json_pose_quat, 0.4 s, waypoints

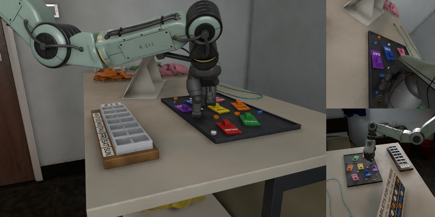R 669 -160 16, -3 -8 -100, 42 90 -9, 0, tips 22 42 129, 25 65 131, 8 52 86, -13 48 76. Base. Camera 448 -745 230, 20 94 -29, 98 -22 -3
{"arm": {"position": [0.669, -0.160, 0.016], "rotation": [0.006, -0.217, -0.975, 0.044], "gripper": 0.000, "thumb": [0.022, 0.042, 0.129], "index": [0.025, 0.065, 0.131], "middle": [0.008, 0.052, 0.086], "ring": [-0.013, 0.048, 0.076]}, "base": [0.000, 0.000, 0.000]}

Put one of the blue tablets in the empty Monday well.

{"arm": {"position": [0.628, -0.130, 0.043], "rotation": [0.011, -0.314, -0.949, 0.032], "thumb": [0.022, 0.049, 0.127], "index": [0.026, 0.059, 0.128], "middle": [0.008, 0.052, 0.081], "ring": [-0.013, 0.049, 0.071]}, "base": [0.000, 0.000, -0.001]}
